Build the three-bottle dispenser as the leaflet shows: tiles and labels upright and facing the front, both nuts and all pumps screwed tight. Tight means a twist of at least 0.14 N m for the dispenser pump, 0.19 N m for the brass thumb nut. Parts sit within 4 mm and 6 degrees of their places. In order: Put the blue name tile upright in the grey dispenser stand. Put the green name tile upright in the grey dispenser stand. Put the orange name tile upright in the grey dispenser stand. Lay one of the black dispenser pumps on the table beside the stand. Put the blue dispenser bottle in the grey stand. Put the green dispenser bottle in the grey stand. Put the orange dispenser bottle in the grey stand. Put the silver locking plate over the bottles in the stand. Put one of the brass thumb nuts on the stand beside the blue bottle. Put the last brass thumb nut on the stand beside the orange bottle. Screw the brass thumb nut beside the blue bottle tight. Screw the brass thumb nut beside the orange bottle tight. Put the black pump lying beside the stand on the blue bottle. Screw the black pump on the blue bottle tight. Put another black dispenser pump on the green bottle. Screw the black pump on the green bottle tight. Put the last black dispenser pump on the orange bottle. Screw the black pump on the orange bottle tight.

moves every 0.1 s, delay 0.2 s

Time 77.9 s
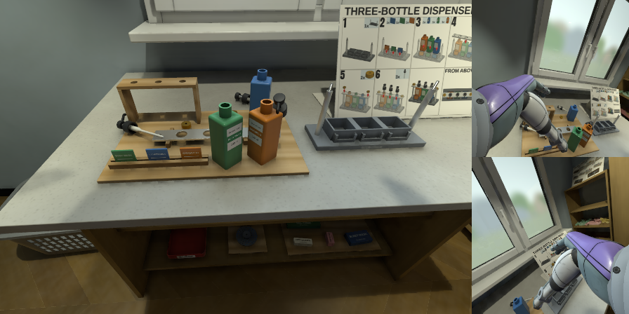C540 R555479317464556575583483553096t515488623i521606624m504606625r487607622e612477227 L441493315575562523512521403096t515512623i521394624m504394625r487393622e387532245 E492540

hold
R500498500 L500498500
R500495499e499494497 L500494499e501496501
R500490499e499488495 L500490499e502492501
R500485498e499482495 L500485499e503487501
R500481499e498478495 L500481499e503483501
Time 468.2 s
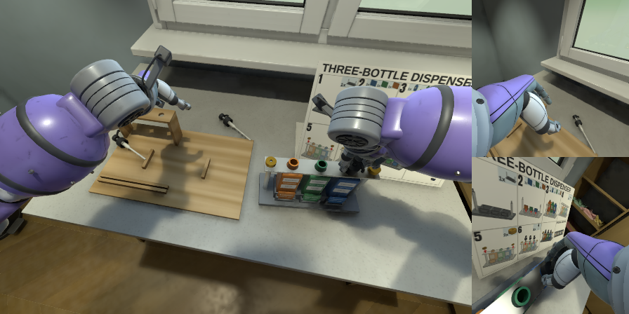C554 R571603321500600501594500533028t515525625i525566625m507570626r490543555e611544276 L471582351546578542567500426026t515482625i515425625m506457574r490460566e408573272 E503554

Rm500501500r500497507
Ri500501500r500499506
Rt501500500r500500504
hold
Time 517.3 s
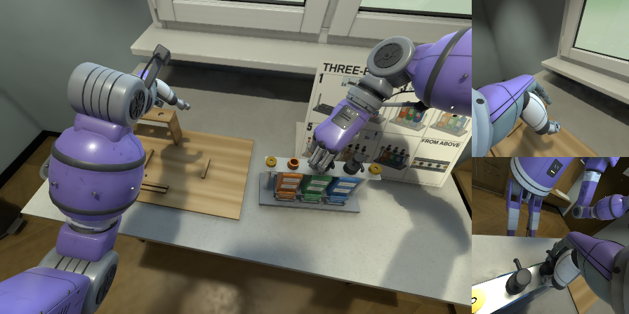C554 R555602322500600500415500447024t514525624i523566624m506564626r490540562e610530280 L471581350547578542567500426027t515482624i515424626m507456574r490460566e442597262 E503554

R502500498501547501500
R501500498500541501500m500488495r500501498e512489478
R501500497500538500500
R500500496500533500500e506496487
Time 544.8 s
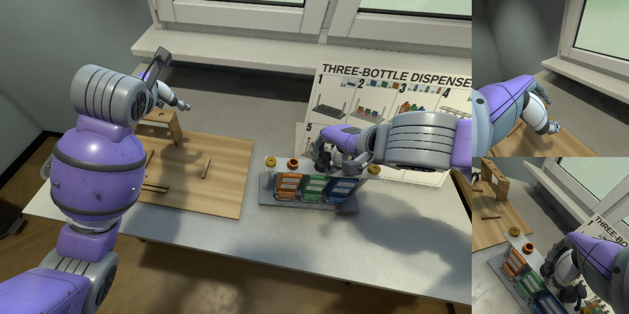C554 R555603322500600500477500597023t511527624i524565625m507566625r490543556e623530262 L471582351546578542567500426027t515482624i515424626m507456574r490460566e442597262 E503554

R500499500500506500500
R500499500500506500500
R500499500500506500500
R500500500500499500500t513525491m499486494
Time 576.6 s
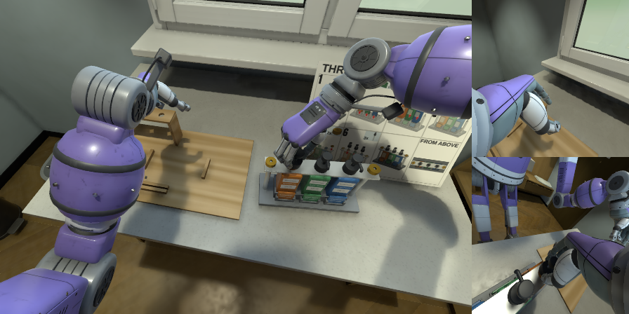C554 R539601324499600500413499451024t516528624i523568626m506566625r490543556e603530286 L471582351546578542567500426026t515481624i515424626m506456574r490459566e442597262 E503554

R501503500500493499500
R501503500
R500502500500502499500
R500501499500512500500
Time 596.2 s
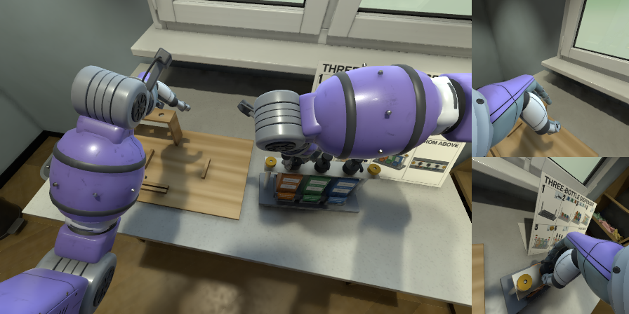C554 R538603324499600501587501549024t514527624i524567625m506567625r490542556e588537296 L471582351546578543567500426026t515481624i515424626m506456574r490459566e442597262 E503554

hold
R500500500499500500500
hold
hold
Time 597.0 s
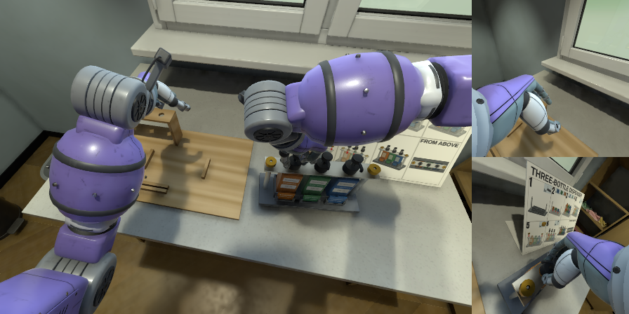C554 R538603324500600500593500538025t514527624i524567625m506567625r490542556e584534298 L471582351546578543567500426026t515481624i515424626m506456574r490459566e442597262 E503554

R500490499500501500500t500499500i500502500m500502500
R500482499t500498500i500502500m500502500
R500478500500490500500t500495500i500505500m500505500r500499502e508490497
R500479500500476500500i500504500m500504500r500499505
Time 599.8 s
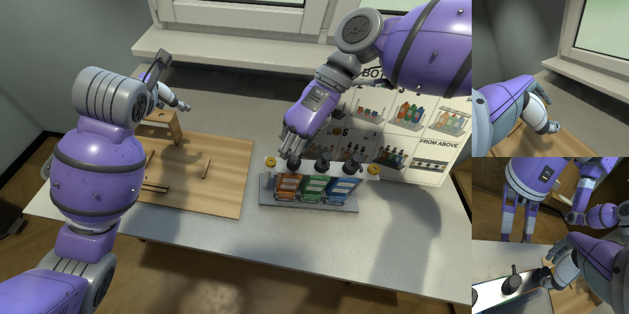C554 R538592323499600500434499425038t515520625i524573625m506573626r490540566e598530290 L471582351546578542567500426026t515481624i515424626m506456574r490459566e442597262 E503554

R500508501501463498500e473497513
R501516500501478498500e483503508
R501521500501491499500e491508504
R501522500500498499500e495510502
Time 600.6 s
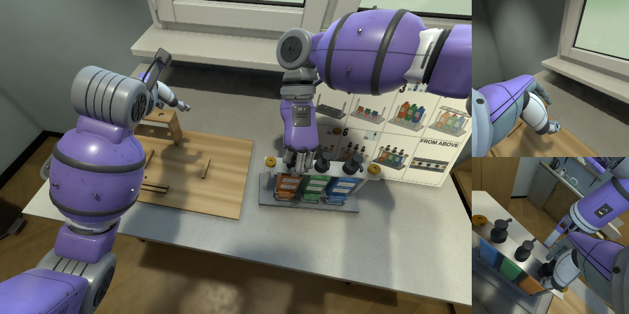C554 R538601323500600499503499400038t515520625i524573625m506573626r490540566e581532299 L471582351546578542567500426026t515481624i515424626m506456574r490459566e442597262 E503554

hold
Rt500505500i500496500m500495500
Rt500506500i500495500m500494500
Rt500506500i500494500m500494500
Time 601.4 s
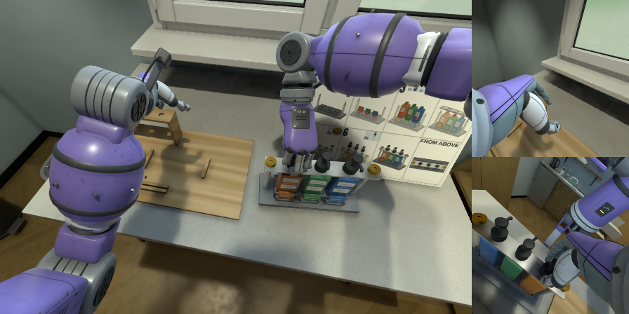C554 R538602323500600500503500400027t515524625i524566626m506566626r490540566e582532299 L471582351546578543567500426026t515481624i515424626m506456574r490459566e442597262 E503554

Rt501518495i499496498m500496497r500500497
R500500500500503500500t501519495i499492498m500492497
R500500500500514500500t501517496r500500497
R500500500500528500500t501516496r500500497
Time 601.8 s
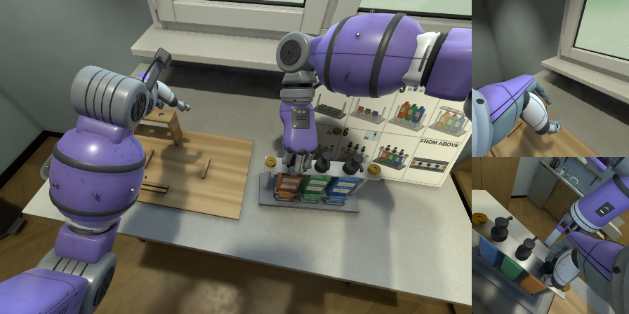C554 R538602323500600500503500400025t515526624i524567625m506566625r490540564e581532299 L471582351546578543567500426026t515481624i515424626m506456574r490459566e442597262 E503554

R500500500500540500500t502516496i498492498e527502486
R500500500500549500500r500500497
R500500500500553500500e540498475
R501500500500554501500t503516496r500501497
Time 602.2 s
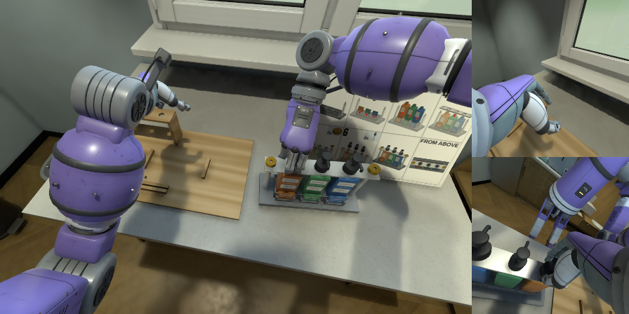C554 R538603324501600500459500409025t514526624i524566626m506566625r490540560e588534296 L471582351546578543567500426026t515481624i515424626m506456574r490459566e442597262 E503554

R501500500500554501500e540495469
R500500500500554501500
R500500500501553500500r500501499e530489470
R500500500501549500500e522480476
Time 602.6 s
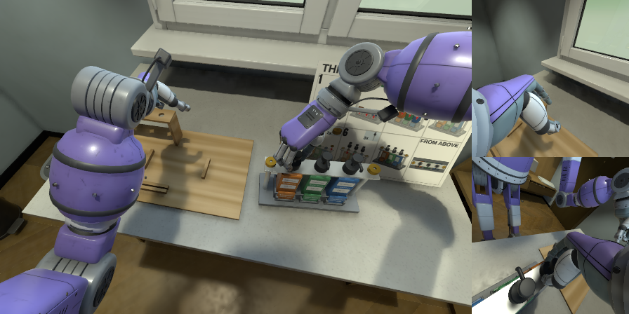C554 R538603324500600499406500465025t514526624i524566626m506566625r490541557e604533285 L471582351546578542567500426026t515481624i515424626m506456574r490459566e442597262 E503554

R500500499501537501500
R500500499500524501500
R500500500500519500500
R500500500500518500500
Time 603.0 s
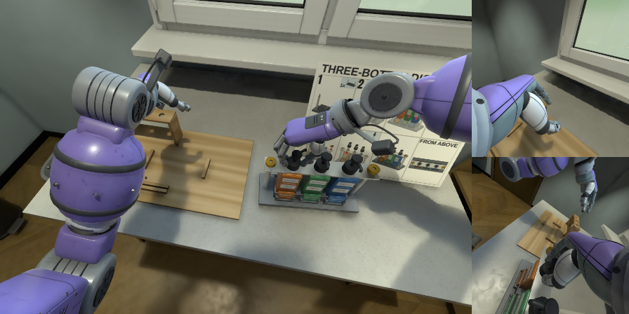C554 R538603324500600500403500526025t514526624i524566626m506566625r490542556e614527276 L471583351546578543567500426026t515481624i515424626m506456574r490459566e442597262 E503554

R500500500500517500500
R500500499500517500500
R500500499500518500500
R500500500500518500500t504516496r499501499
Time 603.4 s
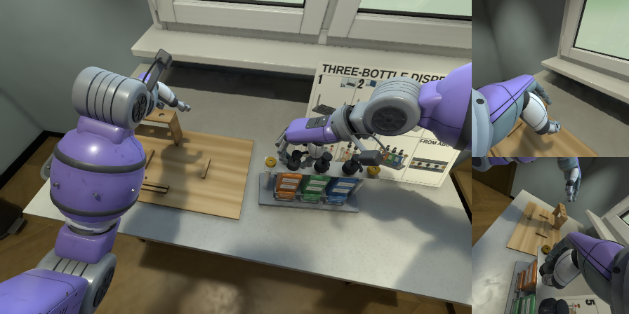C554 R538603324500600500413500550025t514526624i524566626m506566625r490542556e615523275 L471583351546578543567500426026t515481624i515424626m506456574r490459566e442597262 E503554

R500500500500518500500
R500500500500518500500
R500500500500518500500
R500501499500522500500
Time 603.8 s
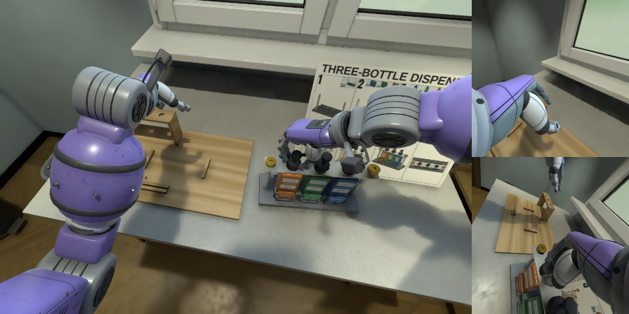C554 R538603324500600500429500571025t515526624i524566626m506566625r489543555e616525273 L471583351546578543567500426026t515481624i515424626m506456574r490459566e442597262 E503554

R500501499500535500500e493515508
R500500500500544500500
R500500500500541500500
R500500500500530499500e484508518
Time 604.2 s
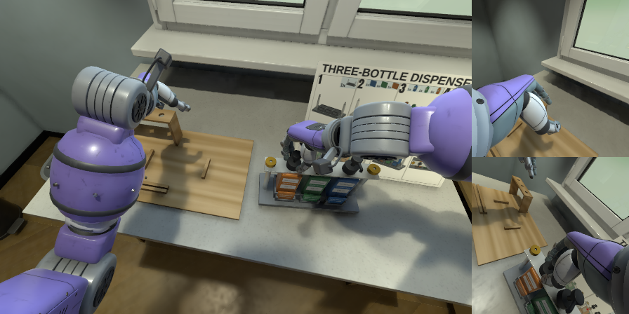C554 R538603324500600500465500594025t516526624i524566626m506566625r489543555e615530274 L471582351546578542567500426026t515481624i515424626m506456574r490459566e442597262 E503554

R500500499500516499500
hold
hold
R500500500
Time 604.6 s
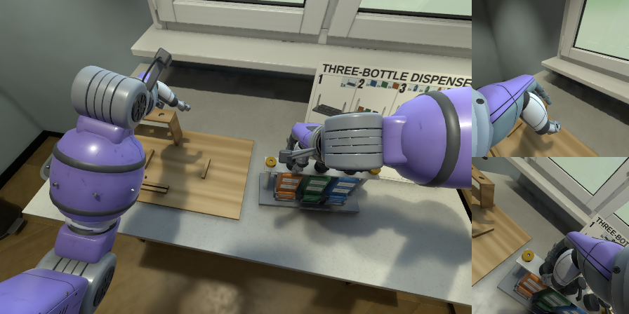C554 R538603323500600501500499600025t516526624i524566626m506566625r489543555e610535280 L471582351546578543567500426026t515481624i515424626m506456574r490459566e442597262 E503554

R500500500500502500500t502523493i499488496m499489496
R500500500500508500500t502525492i498487496m499488495
R500500500500515500500t503526491i498486495m500487495
R499500500500518500500
R500500500500518499500
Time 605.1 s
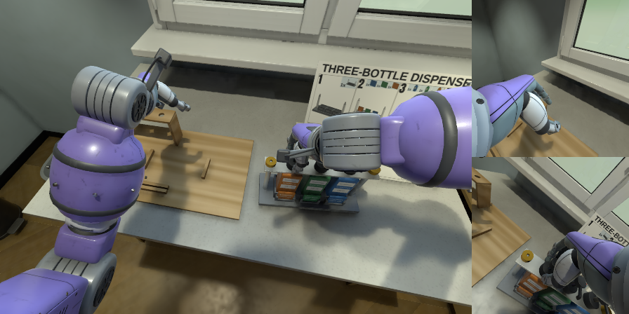C554 R538603324500600501505499600024t515527624i524566625m505565625r489543555e609535281 L471582351546578543567500426026t515481624i515424626m506456574r490459566e442597262 E503554

R500500500500518499500i498487496e485503513
R500500500500518500500
R500500500500517500500
R500500500500517500500
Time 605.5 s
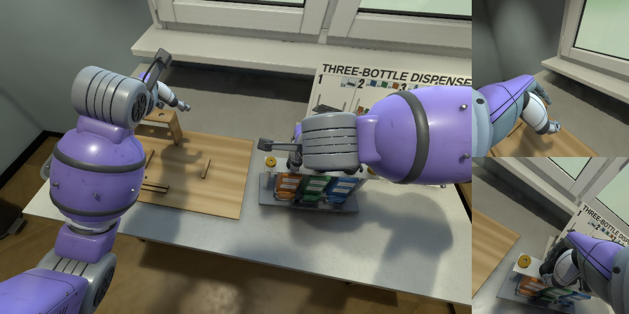C554 R538603324500600501531499595024t515527624i524565625m506566625r489543555e603538286 L471582351546578543567500426026t515481624i515424626m506456574r490459566e442597262 E503554

R500500500500518499500
R500500500500518499500
R500500500500518500500t508526491m499486494e486504509
R500500500500518500500e486498510
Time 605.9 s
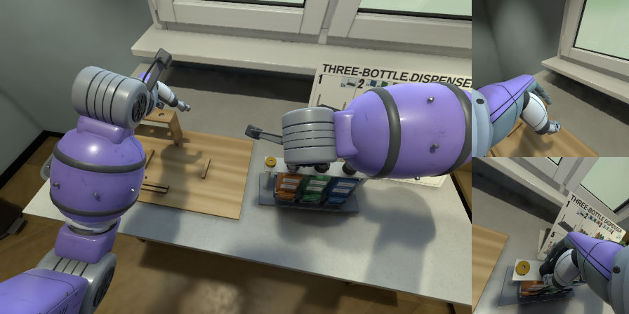C554 R538603324500600501554500584023t512527624i525565625m507566626r489543555e598541289 L471582351546578543567500426026t515481624i515424626m506456574r490459566e442597262 E503554

R500500500500518499500e485494511
R500500500500517499500t511526492e485492510
R500500500500513500500
R500500500500509500500e493496505
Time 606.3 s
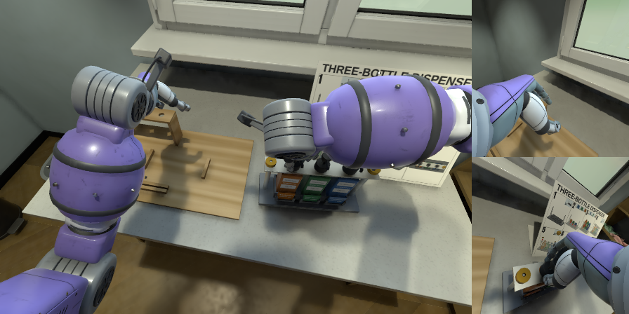C554 R538603324500600501573499568023t511527624i525565625m506566626r489543555e592540293 L471582351546578543567500426026t515481624i515424626m506456574r490459566e442597262 E503554

R500500499500507500500
R500500499500507500500t513526491i497487496e495496504
R501500499500507500500
R501500499500506499500e495496503
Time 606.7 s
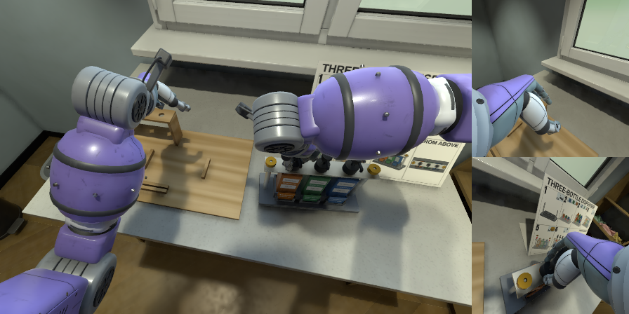C554 R538603324500600501582499557023t511527624i525565625m506567626r489543555e589538295 L471582351546578542567500426026t515481624i515424626m506456574r490459566e442597262 E503554

R501500498499506499500t504525491
R501500498499507500500e495497503
R501500498500507500500t501524492m499485494
R501500498500506500500t497522493i498491497m499485494e496497502
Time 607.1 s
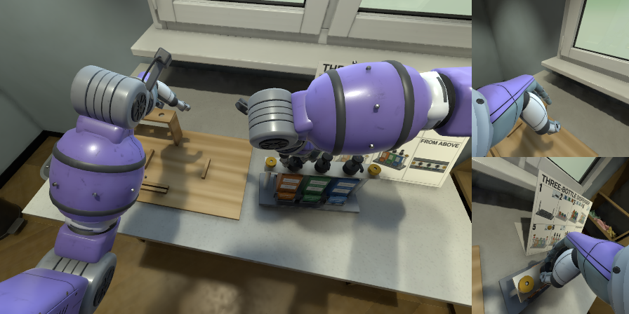C554 R538603324501600501587499549022t520528624i525563625m506567626r489543555e587537296 L471582351546578543567500426026t515481624i515424626m506456574r490459566e442597262 E503554

R501500497500506500500
R501500497499507500500t497523492e495496502
R501500497499511500500e492493504
R501500497499515500500t497523492i498493498e491491505
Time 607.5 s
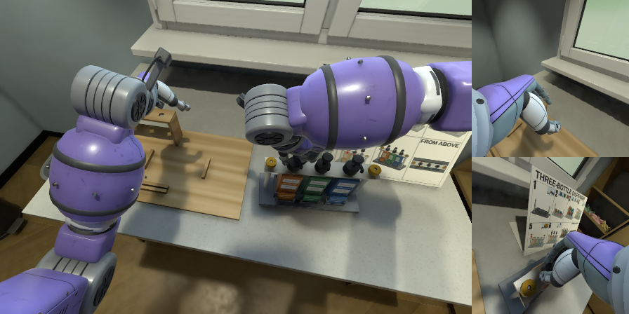C554 R538603324500600501591499541019t521529624i524561624m506566625r489543555e585536297 L471582351546578543567500426026t515481624i515424626m506456574r490459566e442597262 E503554

R500500497500518500500e488489506
R501500497500518500500t497522492i499495498m500484493e488487506
R501500497499512500500
R501500497499505500500
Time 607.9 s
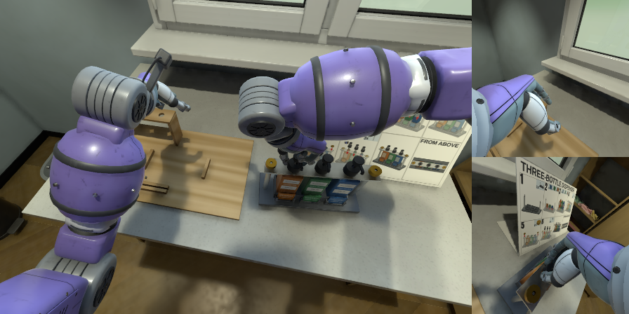C554 R538603324501600501597499523018t518530624i523559624m506567625r489543555e581532299 L471582351546578542567500426026t515481624i515424626m506456574r490459566e442597262 E503554

Ri499497499
hold
hold
R500500499500500500500
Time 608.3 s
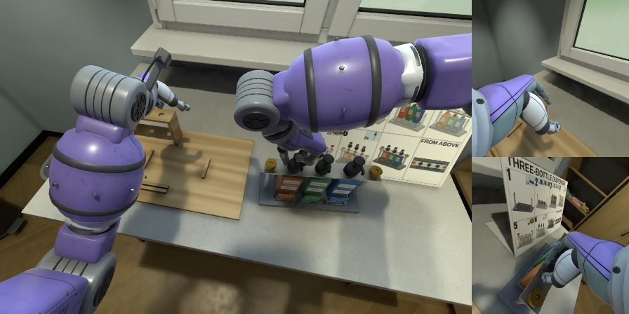C554 R538603324501600501599499512018t516529624i523558623m507567625r489543555e579530300 L471582351546578542567500426026t515481624i515424626m506456574r490459566e442597262 E503554

hold
hold
hold
Rt501519494i500498499m499484494
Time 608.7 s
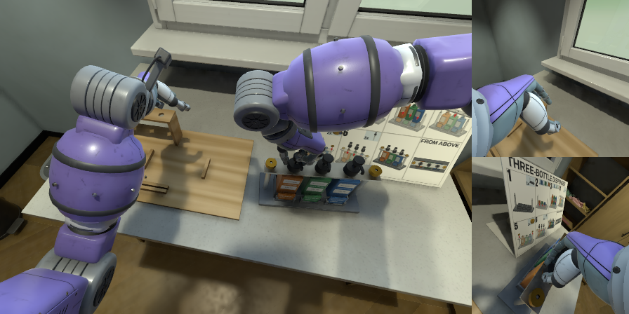C554 R538603324501600501599499512018t516530624i523559624m507567625r489543555e579530300 L471582351546578542567500426026t515481624i515424626m506456574r490459566e442597262 E503554

Rt500508498i500499500m499493498
Rt500499500i500501500m499500500
Rt500499500m500501500
Rt500499500i499502500m500501500
Rt499499499i499500499m500502499
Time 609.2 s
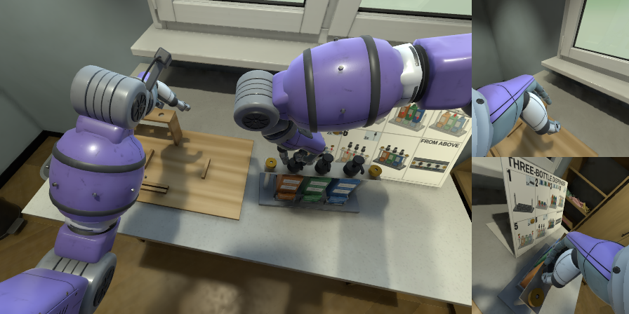C554 R538603324501600501599499512021t516528624i524560624m507569626r489543555e579530300 L471582351546578542567500426026t515481624i515424626m506456574r490459566e442597262 E503554

Rt498496499i499502499m500504499r500500501
R500500498t498493499i499508500m500507499r500498505
Rt499494500i499509500m500504500r500499505
Rt499497501i500507501r501499505
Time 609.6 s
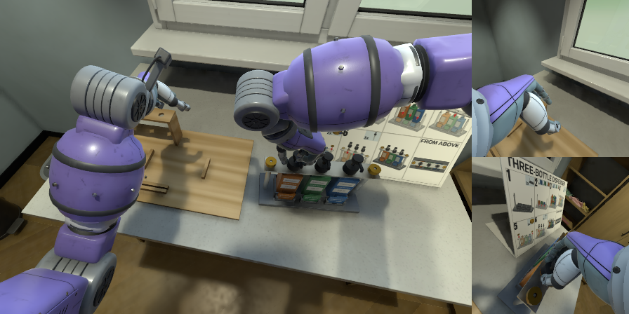C554 R538603324501600501599499512028t516525624i524565624m507571625r489543556e579530300 L471582351546578542567500426026t515481624i515424626m506456574r490459566e442597262 E503554

Rt500500501m499502501r501499505
Ri501500500m499502500r500499505
Ri501499500r500499504
hold
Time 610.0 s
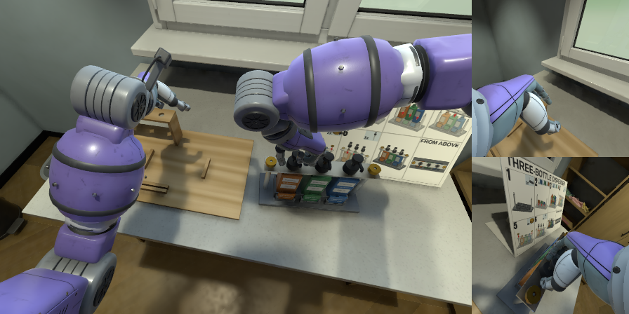C554 R538603324501600501599499512040t515520624i523574625m507575625r490541562e579530301 L471582351546578543567500426026t515481624i515424626m506456574r490459566e442597262 E503554

hold
R501492498499500501500e501490500
R502483496498499501500e506484498
R502478497499489501500e510481496
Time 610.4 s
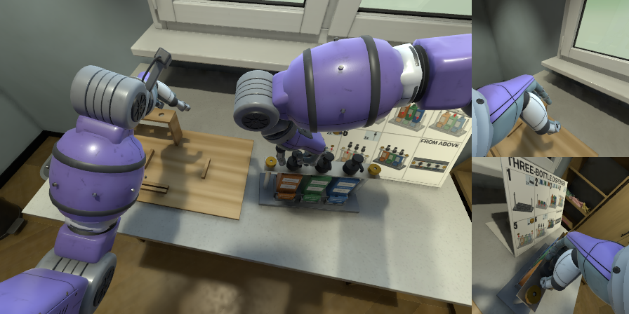C554 R538603324501600501599499512039t515520625i524573625m506575625r490540566e579530301 L471582351546578543567500426026t515481624i515424626m506456574r490459566e442597262 E503554

R501479499500477501500m500499500e513481494
R500485500500464501500e518481491
R500492500500455501500m500497500e524483487
R500497500500450500500e531486483
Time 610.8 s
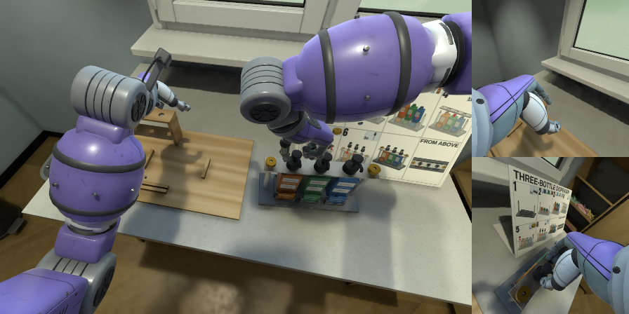C554 R539595323500600500596500528039t515520625i524573625m506576625r490540566e582523299 L471582351546578542567500426026t515481624i515424626m506456574r490459566e442597262 E503554

R500499500500450500500
R500500500500449501500e539492473
R500500500500451501500
R500500499500450501500e538495466
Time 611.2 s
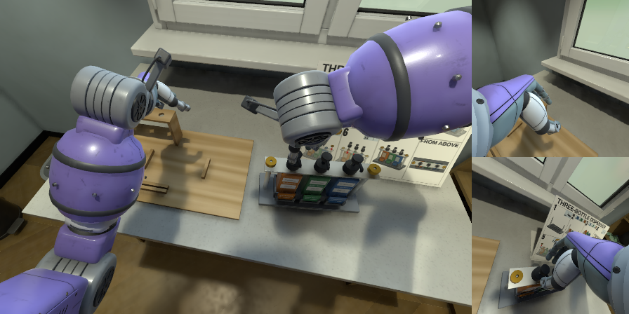C554 R539593323500600499554501584038t515520625i524573625m506573625r490540566e594517292 L471582351546578542567500426026t515481624i515424626m506456574r490459566e442597262 E503554

R500500500500449501500
R500500500500449502500
R501500500500452502500
R501501502501464502500e510496486
